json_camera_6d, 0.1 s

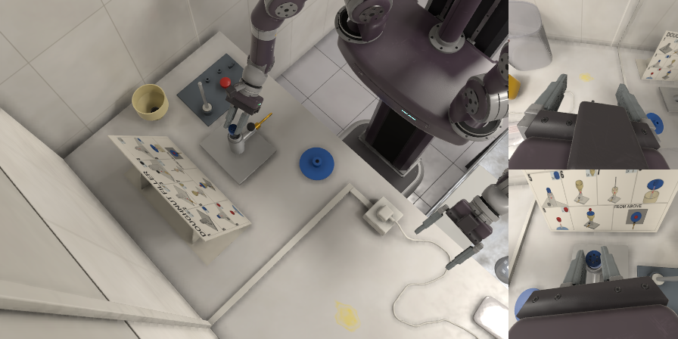R -64 -129 1464, -37 80 47, -83 -51 22, 29. L 429 183 1140, -66 66 36, -59 -75 28, 94. Base. Camera 1506, -4 -32 -95
{"right": {"position": [-0.064, -0.129, 1.464], "rotation": [-0.417, 0.310, -0.854, -0.830, -0.513, 0.218], "gripper": 0.029}, "left": {"position": [0.429, 0.183, 1.140], "rotation": [-0.460, 0.026, -0.888, -0.593, -0.753, 0.285], "gripper": 0.094}, "base": [0.000, 0.000, 0.000]}

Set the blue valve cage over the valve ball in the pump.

{"right": {"position": [-0.061, -0.123, 1.467], "rotation": [-0.416, 0.308, -0.855, -0.830, -0.513, 0.219], "gripper": 0.000}, "left": {"position": [0.429, 0.183, 1.140], "rotation": [-0.461, 0.025, -0.887, -0.593, -0.753, 0.287], "gripper": 0.094}, "base": [0.000, 0.000, 0.000]}
